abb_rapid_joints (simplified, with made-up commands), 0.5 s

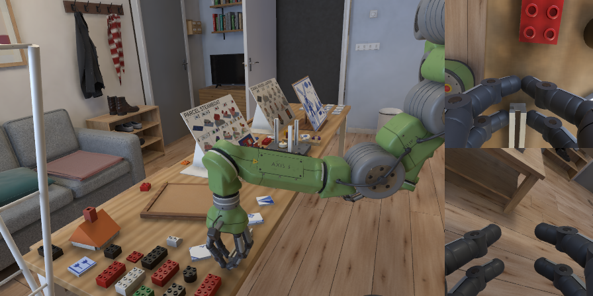R joints 80 -39 52 21 113 -66 -70, 322 -363 636, 88 -22 -42, 5 -84 55, 29, tips 18 -23 147, 18 22 147, -18 22 147, -18 -22 147. L joints 25 4 27 71 44 -127 -155, 475 388 785, 0 2 -100, 100 9 0, 0, tips 19 9 146, 18 -6 147, -18 -15 147, -18 14 147. Torso joints 714. Base. Camera 180 892 1278, 48 -81 -34, -87 -48 -7
T_ROB_R: MoveAbsJ [79.9,-38.6,51.9,21.3,112.7,-66.0,-70.5], v10, fine, tool0;
T_ROB_R: g_MoveTo 29.4;
T_ROB_R: Set_thumb [18.4,-23.0,146.5];
T_ROB_R: Set_index [18.4,22.4,146.6];
T_ROB_R: Set_middle [-18.4,22.4,146.6];
T_ROB_R: Set_ring [-18.4,-22.4,146.6];
T_ROB_L: MoveAbsJ [25.1,3.9,27.4,71.1,44.2,-127.3,-154.9], v10, fine, tool0;
T_ROB_L: g_MoveTo 0.0;
T_ROB_L: Set_thumb [18.5,8.5,146.1];
T_ROB_L: Set_index [18.4,-5.6,146.6];
T_ROB_L: Set_middle [-18.4,-15.5,146.7];
T_ROB_L: Set_ring [-18.4,13.7,147.1];
Set_torso [713.9];
Set_base [0.0,0.0,0.0];

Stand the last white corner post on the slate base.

T_ROB_R: g_MoveTo 29.9;
T_ROB_R: Set_thumb [18.4,-22.9,146.6];
T_ROB_R: Set_index [18.4,22.7,146.7];
T_ROB_R: Set_middle [-18.4,22.7,146.7];
T_ROB_R: Set_ring [-18.4,-22.8,146.7];
T_ROB_L: MoveAbsJ [32.1,3.2,43.1,58.4,79.9,-148.5,-140.4], v150, fine, tool0;
T_ROB_L: Set_thumb [18.5,7.7,145.8];
T_ROB_L: Set_index [18.4,-4.2,145.4];
T_ROB_L: Set_middle [-18.4,-12.3,145.9];
T_ROB_L: Set_ring [-18.4,10.4,146.1];
